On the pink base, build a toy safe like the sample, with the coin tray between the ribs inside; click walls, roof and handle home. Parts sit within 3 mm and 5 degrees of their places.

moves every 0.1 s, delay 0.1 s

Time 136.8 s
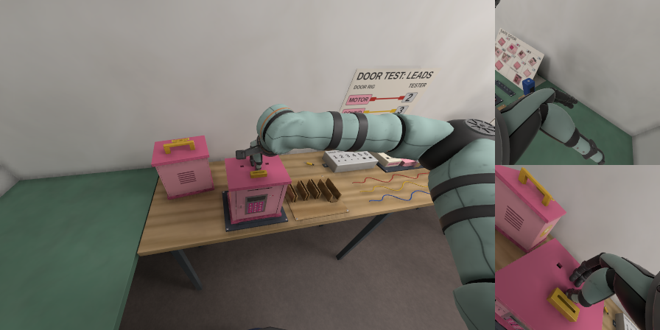C542 R510582341500600500481500598011t512528604i520552605m505552605e588538306 L380530278442550564555467577080t513510603i518411604m503411605e387503204 E490532

R502497499
R501493498
R501489498
Rt500499500i500499500
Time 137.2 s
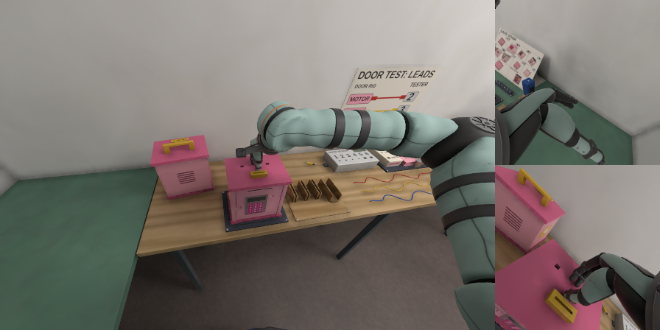C542 R510580340500600500481500598016t514524606i520553606m505552606e589536304 L380529277442551564555467577080t513510603i518411604m503411605e387502203 E490532

Rt499502499m500500499
R500498499t499503499
hold
R501498499t499500499i500502499m500502500
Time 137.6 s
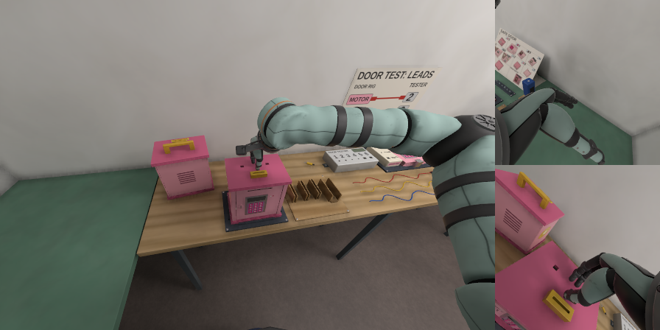C542 R510579340500600500481500598014t513525605i520552606m505552605e589535304 L380529277442550564555467577080t513510603i518411604m503411605e387503203 E490532

R501490499t500494499i500507499m500507500
R501481500t500494500
R503476506498500501500t500495500i500505500
R506476515497500503500
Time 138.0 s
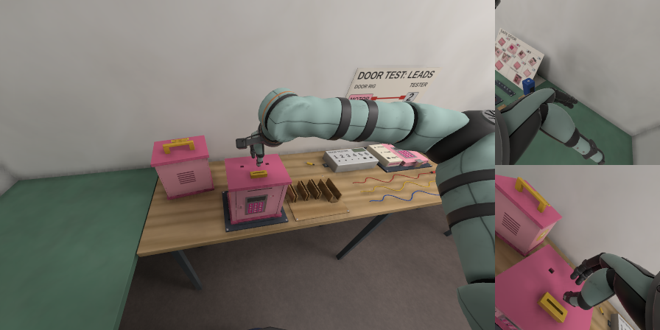C542 R510574341500600500481500598024t513521604i520558605m505558605e589533304 L380529277442550564555467577080t513510603i518411604m503411605e387503203 E490532

R511489527495499505500
R515504537493499507500
R517514544492499508500
R518519546492499509500
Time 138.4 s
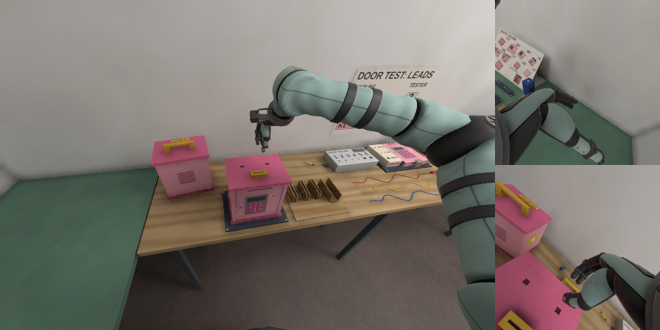C542 R514572354492599490480508598026t513520604i520559605m505559605e590535304 L380529277442550564555467577080t513510603i518411604m503411605e387503203 E490532

R518521545492499509500
R517523543493499508500
R514527538494499507500
R512531533495499507500
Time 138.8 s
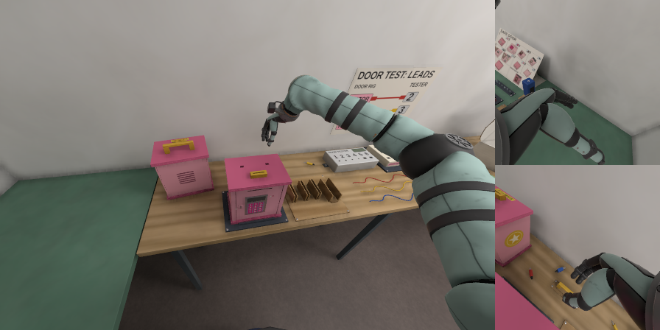C542 R521581373480595477476518595026t513520604i520559605m505559605e587545306 L380529277442550564555467577080t513510603i518411604m503411605e387503203 E490532

R510536526496500505500
R508540520497500504500
R506542513
R504542507500500501500
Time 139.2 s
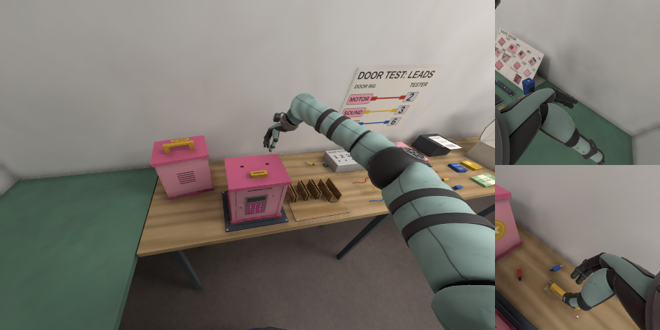C542 R525598384473591470473523594026t513520604i520559605m505559605e578555309 L380529277442550564555467577080t513510603i518411604m503411605e387503203 E490532

R501532502
R500521499
R500510498
hold
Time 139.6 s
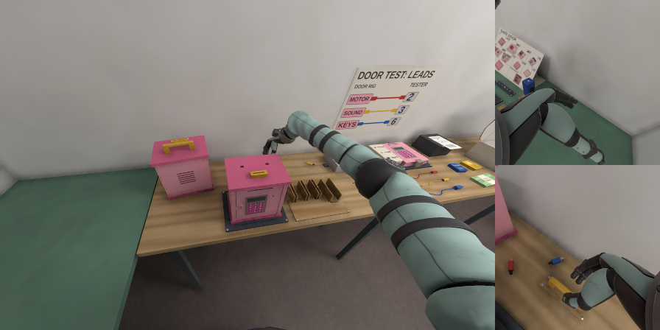C542 R525611386472591470473523594026t513520604i520559605m505559605e574563309 L380529277442550564555467577080t513510603i518411604m503411605e387503203 E490532

hold
hold
R501502499500501500500
R501507499
R501512499
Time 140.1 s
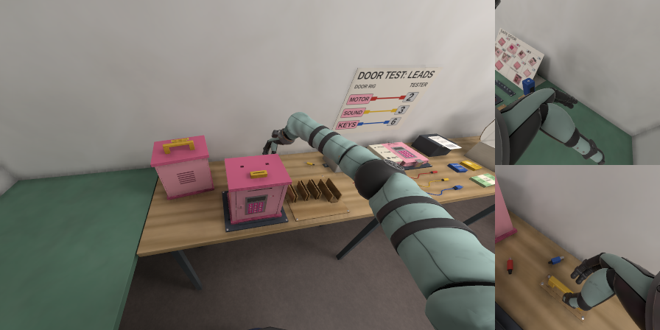C542 R526611386472591470474523594026t513520604i520559605m505559605e574563309 L380529277442550564555467577080t513510603i518411604m503411605e387503203 E490532

R501514499
R500515499
R500513499
R501510498
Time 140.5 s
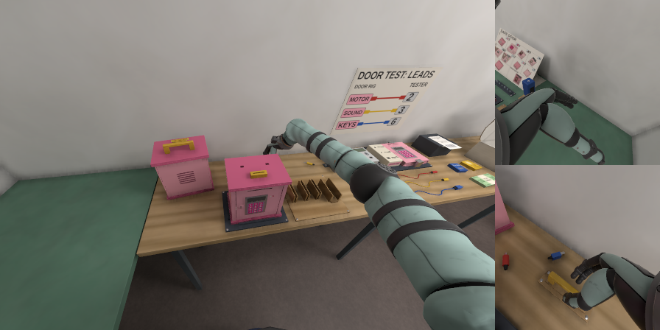C542 R526618386472591470474523594026t513520604i520559605m505559605e572567309 L380529277442550564555467577080t513510603i518411604m503411605e387503203 E490532

R501506498
hold
hold
hold
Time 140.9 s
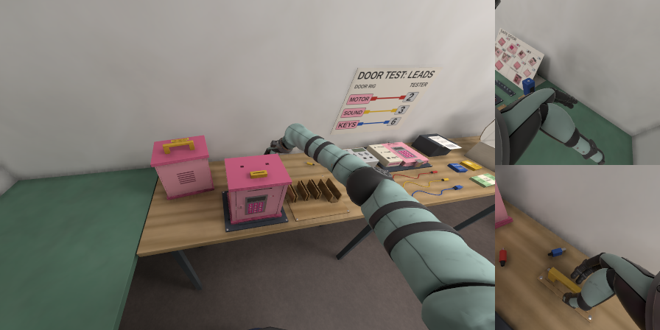C542 R526621386472591470474523594026t513520604i520559605m505559605e571568309 L380529277442550564555467577080t513510603i518411604m503411605e387503203 E490532

hold
R500498498
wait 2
Rt500503500i500498500m500498500
Rt500505500i500496500m500496500
Rt500505500i500496500m500496500
Rt500505500i500496500m500496500
Rt500504500i500496500m500496500
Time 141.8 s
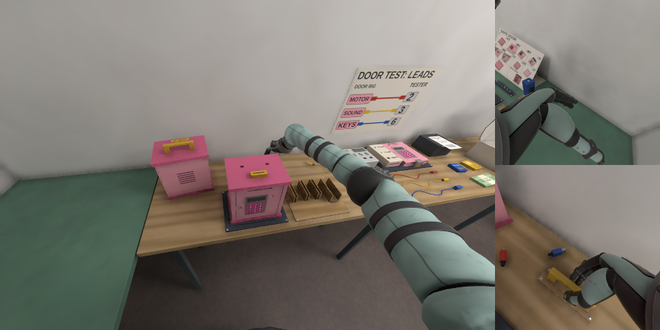C542 R526621386472591470474523594018t513524604i520555605m505555605e571568309 L380529277442550564555467577080t513510603i518411604m503411605e387503203 E490532

Rt500504500i500496500m500496500
Rt500504500i500496500m500496500
Rt500504500i500495500m500495500
Rt500501500i500499500m501500500
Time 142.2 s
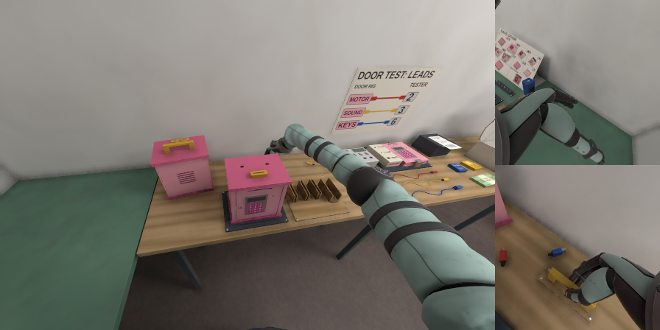C542 R526621386472591470474523594011t513528605i520551605m505551605e571568309 L380529277442550564555467577080t513510603i518411604m503411605e387503203 E490532

Rt500506498i499498499m500498499
Rt501511496i499497498m500497498
Rt501514495i499494498m499494497
hold
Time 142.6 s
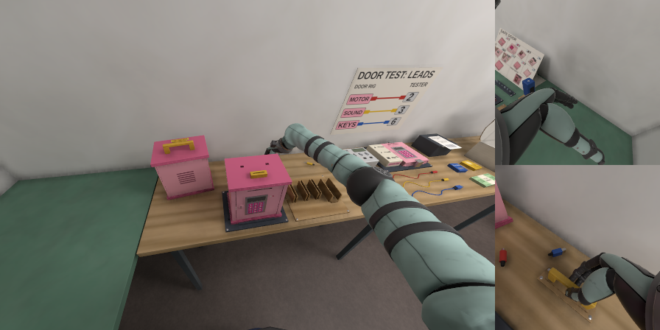C542 R526621386472591470474523594008t513530604i520551605m505551605e571568309 L380529277442550564555467577080t513510603i518411604m503411605e387503203 E490532

Ri499493498m500493497
hold
hold
Rt502512496
hold
hold
Rt501512496
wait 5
R501489498
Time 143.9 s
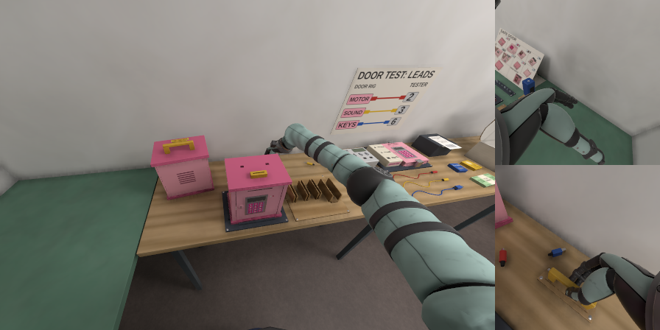C542 R526621386472591470474523594008t513530604i520551605m506550605e571568309 L380529277442550564555467577080t513510603i518411604m503411605e387503203 E490532

R501478498
R500465498
R500453498e505476502
R500447498e503472503
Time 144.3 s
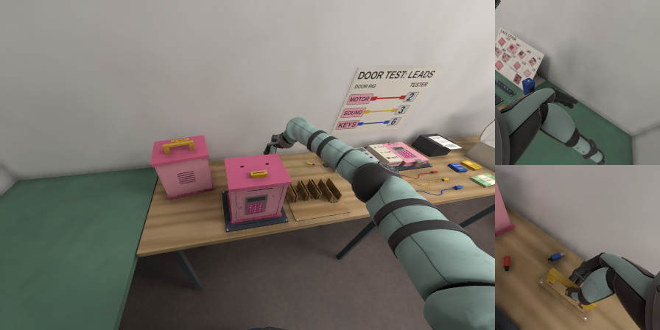C542 R526613386472591470474522594008t513530604i520550605m506550605e574565309 L380529277442550564555467577080t513510603i518411604m503411605e387503203 E490532

R501446498
R501446498
R500447498
R499451495
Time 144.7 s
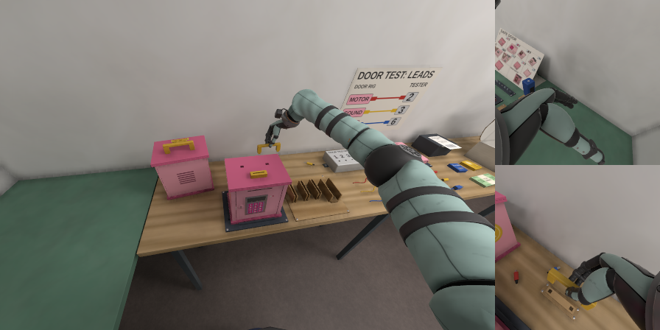C542 R526590386472591471474522594007t513530604i520550605m506550605e576553310 L380529277442550564555467577080t513510603i518411604m503411605e387503203 E490532

R497455491
R495462485
R493468479
R490475472
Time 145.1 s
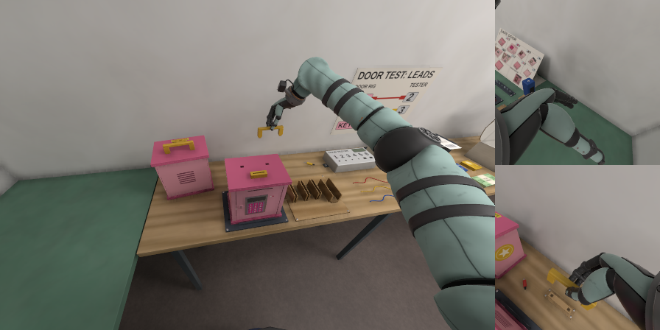C542 R524571382472591471474522594007t513530604i520550605m506550605e577543310 L380529277442550564555467577080t513510603i518411604m503411605e387503203 E490532

R488482467e518489493
R486489460
R483495455
R483500453
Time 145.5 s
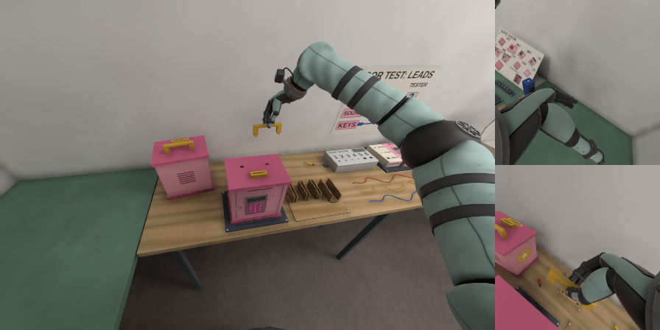C542 R519563369472592471475522594007t513530604i520550605m506550605e585539306 L380529277442550564555467577080t513510603i518411604m503411605e387503203 E490532

R483503454
R484508459
R487512467
R493512480
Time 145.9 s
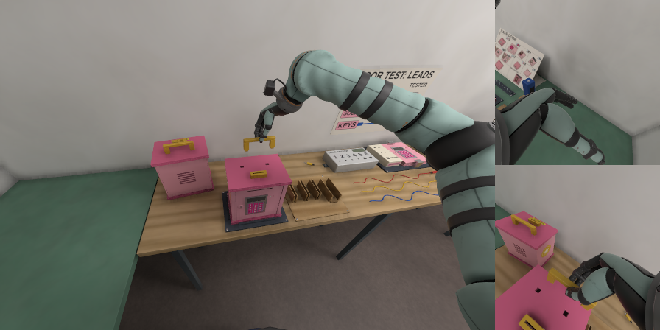C542 R511565350472592471475522594007t513530604i520550605m506550605e592537303 L380529277442550564555467577080t513510603i518411604m503411605e387503203 E490532

R498509493499500500500
hold
hold
R501499499
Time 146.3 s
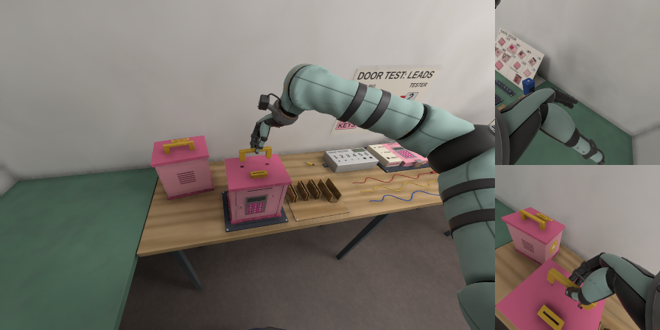C542 R509569345472591470475523594007t513530604i520550605m506550605e593538303 L380529277442550564555467577080t513510603i518411604m503411605e387503203 E490532

hold
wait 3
R500499500
hold
hold
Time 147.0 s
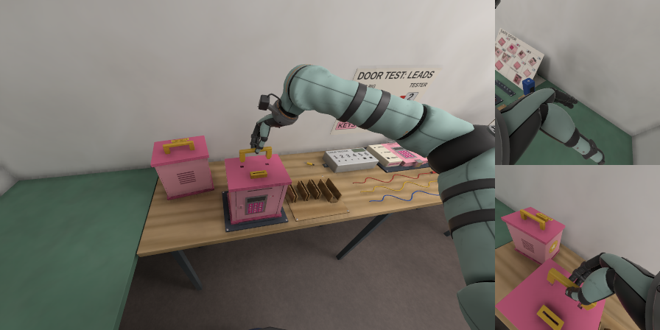C542 R509569345472591470475523594007t513530604i520550605m506550605e593539303 L380529277442550564555467577080t513510603i518411604m503411605e387503203 E490532

hold
R501501498502500501500
R501505498504501502500
R502508498505501502500
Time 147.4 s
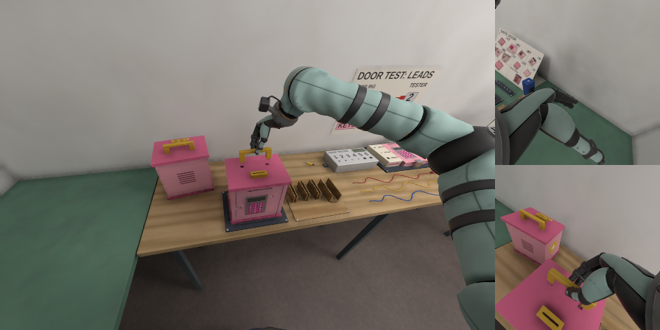C542 R509570345471592472475521594007t513530604i520550605m506550605e594539302 L380529277442550564555467577080t513510603i518411604m503411605e387503203 E490532

R502509498505501502500
R501506499
R501503499
hold
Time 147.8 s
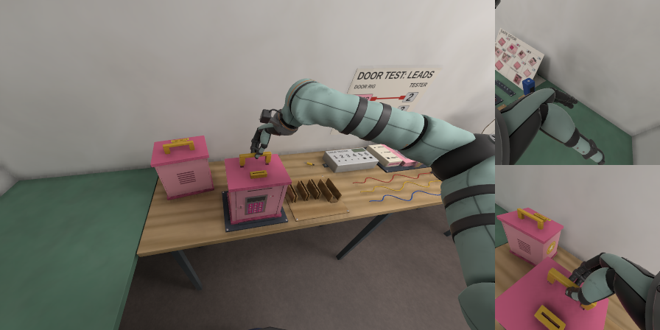C542 R509574345469592477475515596007t513530604i520550605m506550605e596542301 L380529277442550564555467577080t513510603i518411604m503411605e387503203 E490532

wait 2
R500499499
hold
R500500499
R500501499
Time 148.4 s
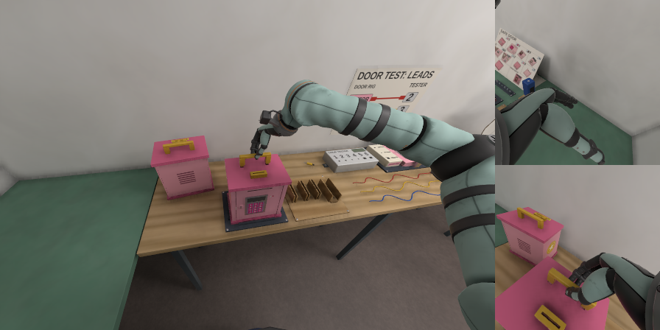C542 R509574345469592477475515596007t513530604i520550605m506550605e596542301 L380529277442550564555467577080t513510603i518411604m503411605e387503203 E490532

R500502498501500500500
R501502498
R501501499
R501501499
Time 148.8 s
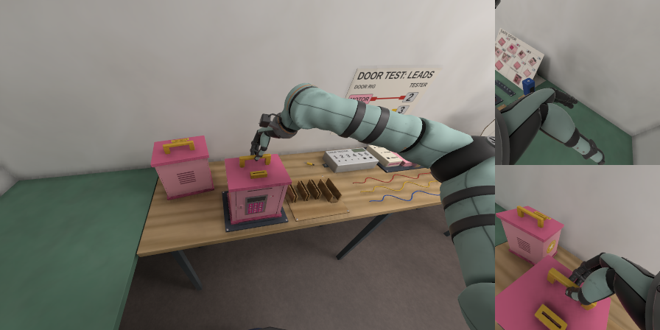C542 R509576345469593478475514596007t513530604i520550605m506550605e597543301 L380529277442550564555467577080t513510603i518411604m503411605e387503203 E490532

R500500499
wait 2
Rt501509497i499495498m500495498
Rt500503499i500498499m500498499
Rt500499500i500501500m500501500
Rt500499500i500502500m500502500
Rt500498500i500502500m500502500
Rt500498500i500503500m500503500
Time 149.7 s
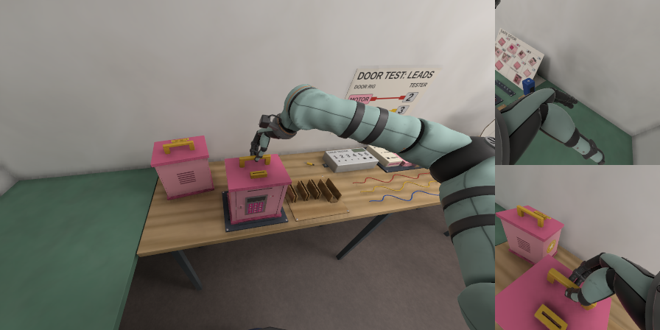C542 R509576345469593478475515596011t513528604i520552605m506552605e596543301 L380529277442550564555467577080t513510603i518411604m503411605e387503203 E490532

Rt500495500i500504500m500504500
hold
Rm499503500
Ri500501500
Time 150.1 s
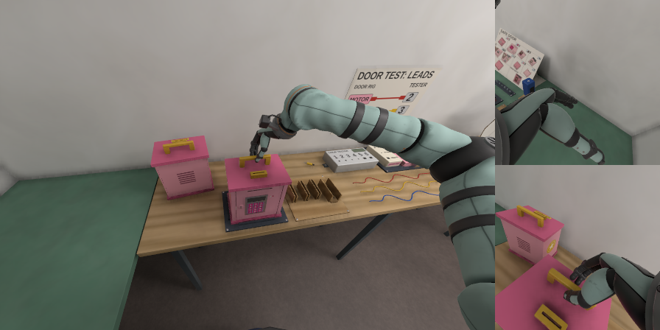C542 R509576345469593478475515596019t513524604i520556605m506555605e596543301 L380529277442550564555467577080t513510603i518411604m503411605e387503203 E490532

hold
hold
R501499499t499499500
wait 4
R500497499
R500495499
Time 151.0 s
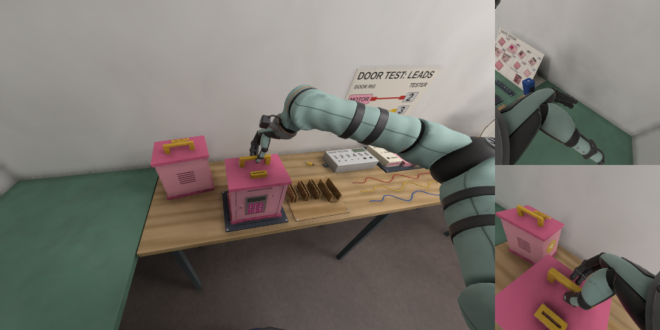C542 R509576345469593478475515596021t512522604i520556605m505557605e597543301 L380529277442550564555467577080t513510603i518411604m503411605e387503203 E490532

R501491499
R501489499
R500489499
R500491499
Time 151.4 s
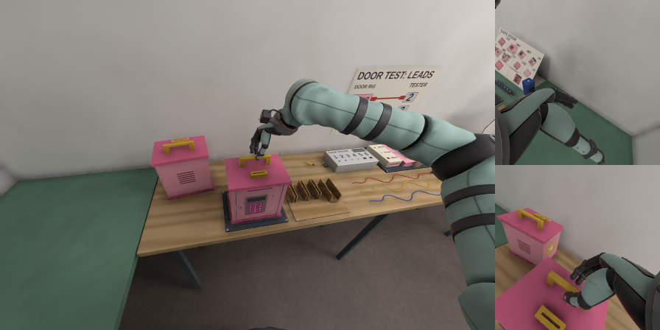C542 R509573345469592478475515596021t512522604i520556605m505557605e596542301 L380529277442550564555467577080t513510603i518411604m503411605e387503203 E490532

R501494499
R501497499
hold
hold
R500498498501500498500t500505500i500496500m500496500
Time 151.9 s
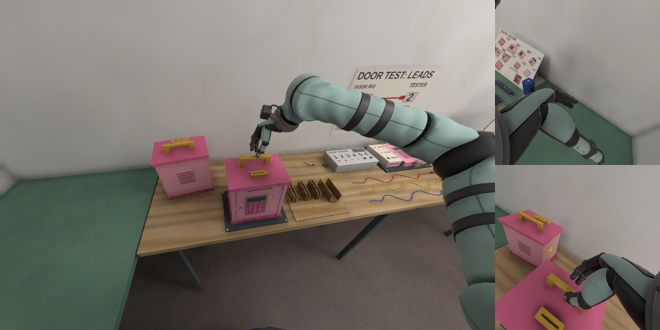C542 R509571345469593478475515596021t512522604i520556605m505557605e596541301 L380529277442550564555467577080t513510603i518411604m503411605e387503203 E490532

R500498498503501495500
R499498498506501491500i500496500m500496500
R498498497508501488500t500504500i500496500m500496500
R498498497509502487500t500504500i500496500m500496500
